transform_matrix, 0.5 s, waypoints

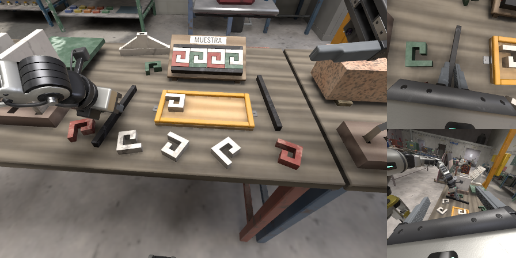R 417 -138 282, -11 99 -7, 91 13 40, 110. L 475 245 28, 57 -9 -82, -15 -99 0, 13. Base. Camera 117 6 380, 64 5 -76, 7 -100 0
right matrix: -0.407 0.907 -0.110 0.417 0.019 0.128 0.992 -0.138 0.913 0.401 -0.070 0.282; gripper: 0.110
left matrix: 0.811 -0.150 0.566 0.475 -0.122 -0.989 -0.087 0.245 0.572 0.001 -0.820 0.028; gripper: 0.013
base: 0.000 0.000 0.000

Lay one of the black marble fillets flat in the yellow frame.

right matrix: -0.407 0.907 -0.109 0.417 0.019 0.128 0.992 -0.138 0.913 0.402 -0.070 0.282
left matrix: 0.793 -0.260 0.551 0.475 -0.212 -0.966 -0.150 0.226 0.571 0.002 -0.821 0.102; gripper: 0.000
